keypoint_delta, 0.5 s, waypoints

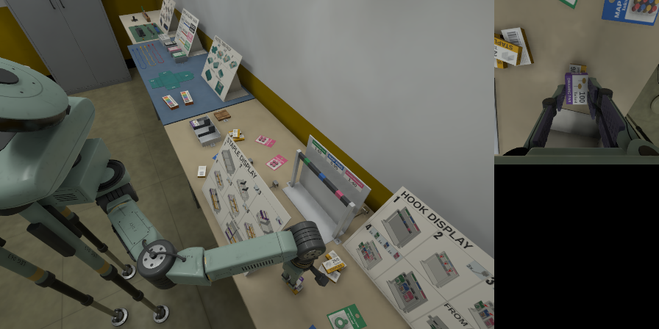R 134 777 251, 0 100 0, -73 0 -69, 37. Base. Camera 847, -1 73 68, 100 2 0

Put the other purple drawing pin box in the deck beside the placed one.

R389436479497497454557496499 B500500500
